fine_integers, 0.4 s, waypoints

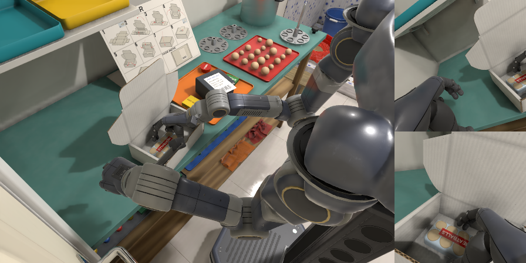R 498 42 848, 11 40 -91, 99 2 13, 66, tips 15 6 124, 24 87 125, 7 87 126, -10 41 58, -22 41 52. L 442 264 972, 13 -15 -98, -99 3 -14, 62, tips 15 -8 124, 24 -85 125, 7 -85 125, -10 -41 66, -21 -39 59. Base. Camera 149 462 1544, 31 -57 -76, -87 -50 2
49796,4192,84831,-19929,-20833,-5555,6582,1515,605,12439,2424,8695,12546,658,8679,12565,-1010,4148,5762,-2202,4103,5248,44188,26408,97205,21547,-22503,3143,6249,1455,-759,12449,2392,-8514,12520,670,-8501,12504,-1040,-4056,6563,-2141,-3878,5920,0,0,0

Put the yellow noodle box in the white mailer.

49444,3622,89788,-19929,-20832,-5549,6656,1521,620,12439,2421,8746,12544,653,8821,12564,-1007,4104,6441,-2189,4057,5721,44159,26356,97238,21416,-22661,3096,6240,1461,-766,12451,2385,-8512,12498,667,-8510,12501,-1044,-4049,6516,-2109,-3881,5937,18,-10,1
